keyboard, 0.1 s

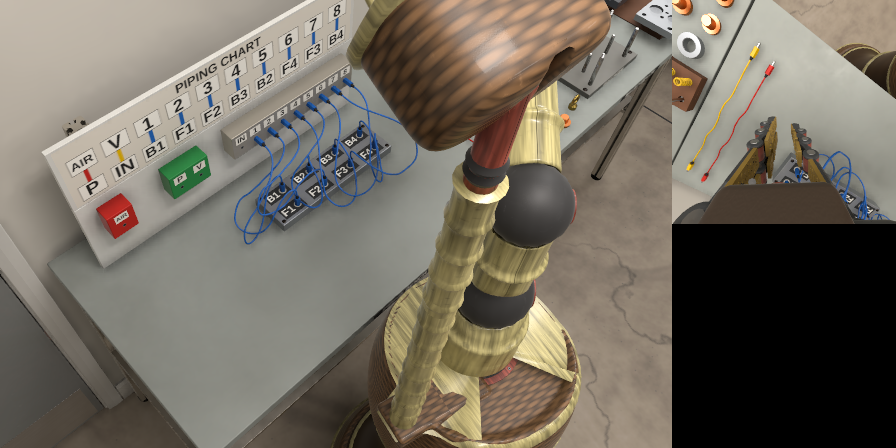R 305 1136 1094, 0 100 0, -17 -1 -98, 23. Base. Camera 1287, 2 83 56, 100 -2 0

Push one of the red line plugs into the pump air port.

> d15 f5 w1 e8
